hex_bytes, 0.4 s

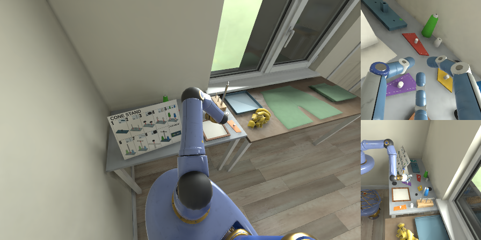R 74 698 683, -70 39 60, 68 12 72, 25, tips 0 -21 147, 18 10 146, -18 10 146. Base. Camera 822, 0 76 66, 100 0 0

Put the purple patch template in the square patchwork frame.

6D775684E7B06AF4B2D21800800800800800800800800800800800800
